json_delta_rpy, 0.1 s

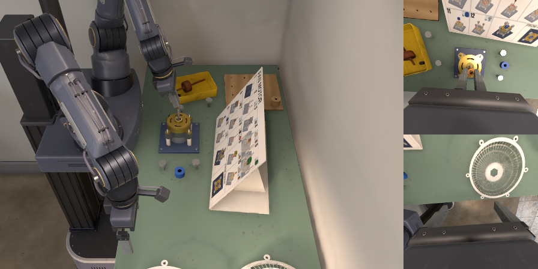R 231 -542 256, 0 0 -100, 0 -100 0, 110. L 310 -20 188, 26 0 -97, -1 -100 0, 15. Base. Camera 402 -1026 1086, 0 69 -73, 100 0 0

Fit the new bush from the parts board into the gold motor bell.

{"left": {"position": {"x": 0.3, "y": 0.5, "z": -2.3}, "grip": 0.00}}
